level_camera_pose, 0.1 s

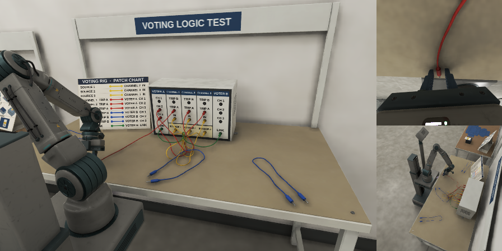R -438 529 838, -3 86 -50, 100 1 -5, 27. Base. Camera 544, -2 39 92, 100 4 0
R390632460497586450600501495027 B500500500

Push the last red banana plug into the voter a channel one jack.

R390633460497586450600501495027
